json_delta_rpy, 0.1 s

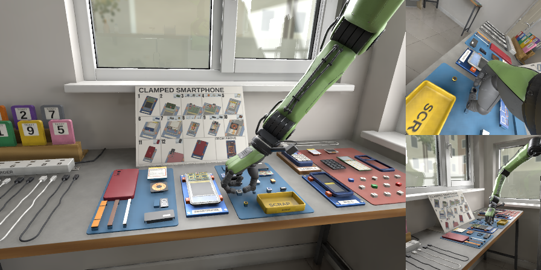R 177 -460 4, 0 0 -100, 100 0 0, 8, tips 17 30 107, 18 64 108, 6 43 74, -10 40 66. Base. Camera 383 94 375, -16 -93 -32, -99 17 2

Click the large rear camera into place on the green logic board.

{"arm": {"grip": 0.03, "thumb": {"thumb_x": -0.1, "thumb_y": 5.1, "thumb_z": 0.8}, "index": {"index_x": 0.3, "index_y": -4.2, "index_z": 1.3}}}
